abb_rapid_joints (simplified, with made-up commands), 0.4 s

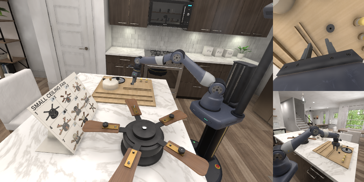R joints 49 67 34 2 71 -9, 514 -509 62, 12 -9 -99, -65 -76 -1, 46. Torso joints 560. Base. Camera 992 588 614, -37 -80 -47, -92 39 7
MoveAbsJ [48.9,66.9,33.8,2.1,70.7,-8.8], v10, fine, tool0;
g_MoveTo 46.3;
Set_torso [560.2];
Set_base [0.0,0.0,0.0];

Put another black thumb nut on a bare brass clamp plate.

MoveAbsJ [52.8,79.0,12.0,2.9,79.6,-13.7], v300, fine, tool0;
Set_base [-0.1,-0.1,0.0];
